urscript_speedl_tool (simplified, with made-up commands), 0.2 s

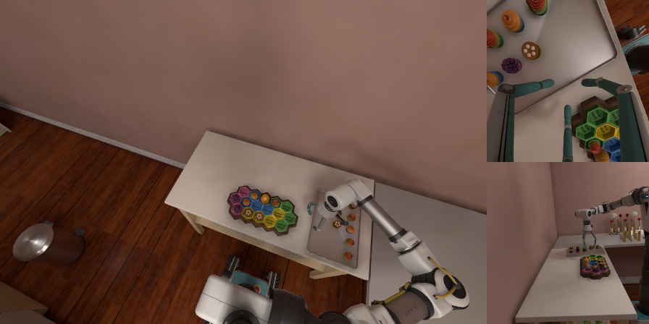R 347 1015 290, 0 100 0, -99 0 -16, 62, tips 0 -38 199, 32 19 200, -33 19 200. Base. Camera 1088, 0 85 52, 100 0 0

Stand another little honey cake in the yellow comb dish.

speedl(in_tool([0.055, -0.225, 0.018, 0.00, 0.00, 0.00]), a=5)
rq_move(163)
set_thumb([0.000, 0.000, 0.000])
set_index([0.000, 0.000, 0.000])
set_middle([0.000, 0.000, 0.000])
set_base([0.000, 0.000, 0.00])
